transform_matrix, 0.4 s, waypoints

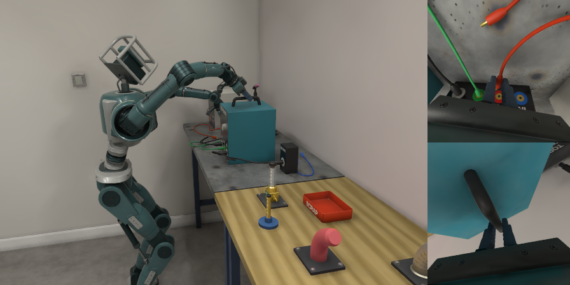R 637 -73 1191, 70 14 -70, 10 95 29, 16. L 626 287 953, 38 -11 -92, 27 96 -1, 13. Base. Camera 93 -1645 1487, 21 93 -30, 97 -23 -3
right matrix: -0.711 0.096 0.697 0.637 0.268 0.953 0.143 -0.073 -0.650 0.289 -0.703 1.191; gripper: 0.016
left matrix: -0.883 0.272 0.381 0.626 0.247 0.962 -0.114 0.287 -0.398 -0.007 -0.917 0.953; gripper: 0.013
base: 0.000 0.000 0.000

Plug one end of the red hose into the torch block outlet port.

right matrix: -0.715 0.099 0.692 0.637 0.270 0.952 0.143 -0.072 -0.645 0.290 -0.707 1.191; gripper: 0.000
left matrix: -0.917 0.045 0.397 0.651 0.039 0.999 -0.024 0.282 -0.398 -0.007 -0.918 0.944; gripper: 0.000
